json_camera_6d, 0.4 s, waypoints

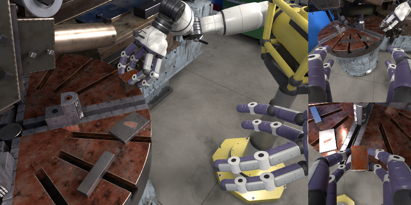R -100 -111 1042, -51 82 27, -59 -56 58, 51, tips 29 -39 234, 29 38 234, -29 38 234, -29 -38 234. L 216 102 602, -80 9 60, 47 -52 71, 202, tips 29 117 235, 29 -117 234, -29 -117 234, -29 117 234. Camera 725, -1 -72 -70
{"right": {"position": [-0.100, -0.111, 1.042], "rotation": [-0.626, -0.143, -0.767, -0.587, -0.561, 0.584], "gripper": 0.051, "thumb": [0.029, -0.039, 0.234], "index": [0.029, 0.038, 0.234], "middle": [-0.029, 0.038, 0.234], "ring": [-0.029, -0.038, 0.234]}, "left": {"position": [0.216, 0.102, 0.602], "rotation": [-0.373, -0.851, -0.370, 0.474, -0.517, 0.713], "gripper": 0.202, "thumb": [0.029, 0.117, 0.235], "index": [0.029, -0.117, 0.234], "middle": [-0.029, -0.117, 0.234], "ring": [-0.029, 0.117, 0.234]}}

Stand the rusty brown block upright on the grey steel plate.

{"right": {"position": [-0.076, -0.017, 0.909], "rotation": [-0.547, -0.052, -0.836, -0.724, -0.473, 0.503], "gripper": 0.036, "thumb": [0.029, -0.007, 0.222], "index": [0.029, -0.005, 0.216], "middle": [-0.029, -0.003, 0.217], "ring": [-0.029, 0.006, 0.216]}, "left": {"position": [0.217, 0.102, 0.601], "rotation": [-0.370, -0.852, -0.371, 0.474, -0.517, 0.713], "gripper": 0.202, "thumb": [0.029, 0.117, 0.235], "index": [0.029, -0.117, 0.234], "middle": [-0.029, -0.117, 0.234], "ring": [-0.029, 0.117, 0.234]}}
